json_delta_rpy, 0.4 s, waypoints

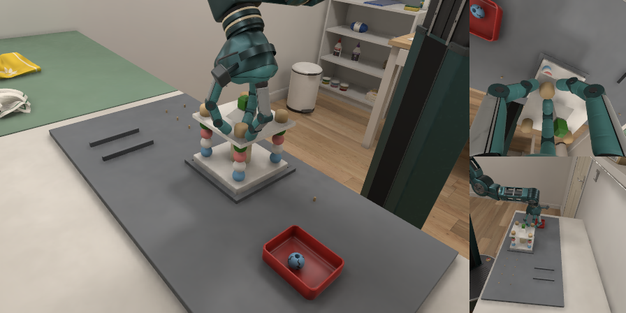R 408 329 154, 1 0 -100, 60 -80 1, 33, tips 0 -25 152, 21 12 152, -21 12 151. Base. Camera 425 835 429, -1 -83 -56, -100 -2 5

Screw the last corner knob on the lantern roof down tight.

{"arm": {"position": {"x": -0.3, "y": 0.6, "z": 1.1}, "rotation": {"roll": 0.4, "pitch": 0.5, "yaw": 38.2}, "grip": 0.14, "thumb": {"thumb_x": 0.0, "thumb_y": 7.3, "thumb_z": 0.6}, "index": {"index_x": -5.3, "index_y": -3.2, "index_z": 0.7}, "middle": {"middle_x": 5.3, "middle_y": -3.0, "middle_z": 0.8}}, "base": {"forward": 0.1, "left": 0.0, "turn_left": 0.0}}
